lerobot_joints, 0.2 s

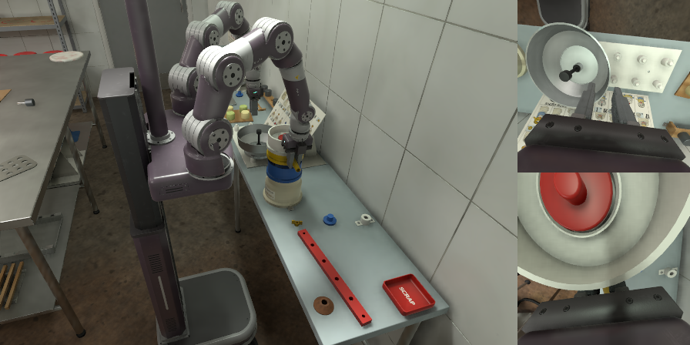R joints -21 19 41 97 22 22 91, 383 -34 1017, -1 14 -99, 100 0 -1, 19. L joints 41 38 23 89 7 33 -52, 376 446 1001, 0 -8 -100, 9 99 -8, 32. Torso joints 851. Base. Camera -42 -945 1688, 25 77 -58, 95 -30 1
{"right_j1.pos": -20.5, "right_j2.pos": 18.7, "right_j3.pos": 41.4, "right_j4.pos": 96.8, "right_j5.pos": 21.6, "right_j6.pos": 21.8, "right_j7.pos": 90.7, "right_grip.pos": 20, "left_j1.pos": 41.0, "left_j2.pos": 38.1, "left_j3.pos": 23.4, "left_j4.pos": 89.2, "left_j5.pos": 6.5, "left_j6.pos": 32.6, "left_j7.pos": -51.9, "left_grip.pos": 34, "t1.pos": 851.2, "forward.pos": 0.0, "left.pos": 0.0, "turn_left.pos": 0.0}

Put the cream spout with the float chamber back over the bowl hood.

{"right_j1.pos": -20.4, "right_j2.pos": 18.5, "right_j3.pos": 41.6, "right_j4.pos": 96.8, "right_j5.pos": 22.1, "right_j6.pos": 21.9, "right_j7.pos": 90.2, "right_grip.pos": 0, "left_j1.pos": 41.5, "left_j2.pos": 41.7, "left_j3.pos": 24.1, "left_j4.pos": 86.9, "left_j5.pos": 6.4, "left_j6.pos": 30.2, "left_j7.pos": -47.8, "left_grip.pos": 34, "t1.pos": 851.3, "forward.pos": -0.1, "left.pos": 0.0, "turn_left.pos": 0.0}
